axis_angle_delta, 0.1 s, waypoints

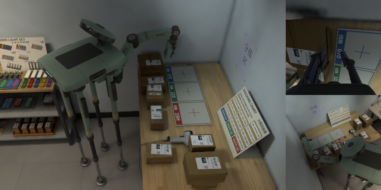R 799 -33 183, -15 11 -98, 80 -57 -18, 45. Base. Camera -596 -1236 1438, 49 54 -69, 74 -67 -1

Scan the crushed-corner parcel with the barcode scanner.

position: -0.4 0.3 -6.0; rotation: -0.74 -0.54 -0.39 0.4
base: 0.0 0.0 0.0
